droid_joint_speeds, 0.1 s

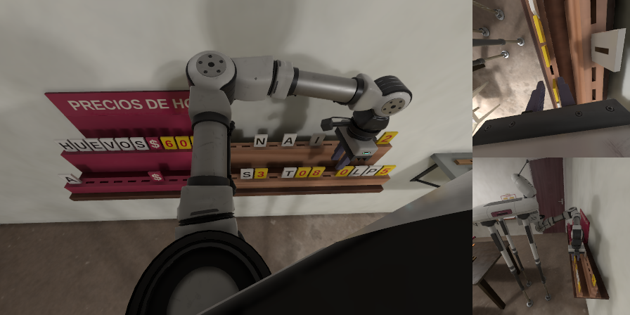R joints 14 109 91 106 71 84 -7, 418 -445 987, -1 1 -100, 93 -37 -1, 26. Torso joints 643. Base. Head -23 52. Camera 239 -29 1427, 56 -24 -79, -39 -92 0

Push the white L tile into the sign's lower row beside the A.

[0.62, -0.09, 0.17, -0.62, 0.05, 0.04, 0.02, 0.76, 0.000, 0.000, 0.000, 0.00, 0.00, 0.00]
